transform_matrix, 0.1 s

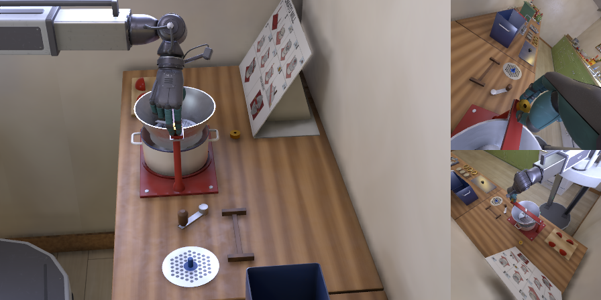R 645 -260 199, 1 0 -100, -31 -95 -1, 20, tips 16 31 122, 24 65 123, 7 67 123, -8 28 64, -17 31 56. Base. Camera 461 -1678 1142, 17 80 -58, 98 -21 0
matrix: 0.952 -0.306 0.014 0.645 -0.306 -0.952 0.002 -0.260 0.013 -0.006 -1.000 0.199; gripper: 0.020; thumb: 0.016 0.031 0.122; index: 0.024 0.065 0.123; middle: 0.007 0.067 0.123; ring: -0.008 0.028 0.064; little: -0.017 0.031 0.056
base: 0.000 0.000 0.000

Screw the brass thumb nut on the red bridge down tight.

matrix: 0.716 -0.698 0.008 0.645 -0.698 -0.716 0.002 -0.260 0.004 -0.007 -1.000 0.199; gripper: 0.007; thumb: 0.015 0.031 0.122; index: 0.023 0.065 0.123; middle: 0.007 0.068 0.123; ring: -0.009 0.028 0.064; little: -0.018 0.031 0.056
